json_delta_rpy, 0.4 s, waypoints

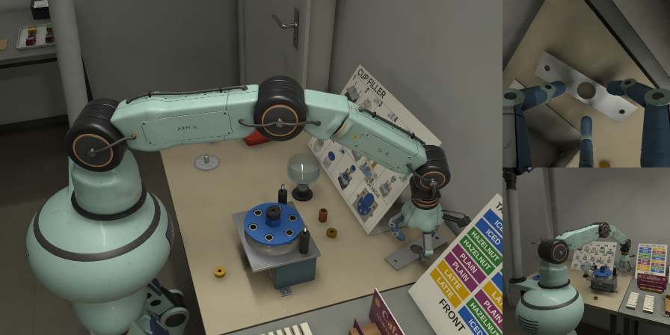R 668 -224 836, 13 4 -99, -96 -25 -14, 63, tips 0 -39 142, 34 19 141, -34 20 141. Base. Camera 51 -893 1727, 22 75 -62, 96 -29 -2

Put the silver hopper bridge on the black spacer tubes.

{"arm": {"position": {"x": 0.0, "y": 0.0, "z": -24.8}, "rotation": {"roll": 0.0, "pitch": 0.0, "yaw": 0.1}, "thumb": {"thumb_x": 0.0, "thumb_y": 0.0, "thumb_z": 0.1}, "index": {"index_x": 0.3, "index_y": 0.2, "index_z": 0.1}, "middle": {"middle_x": -0.2, "middle_y": 0.2, "middle_z": 0.1}}, "base": {"forward": 0.2, "left": 0.0, "turn_left": 0.0}}
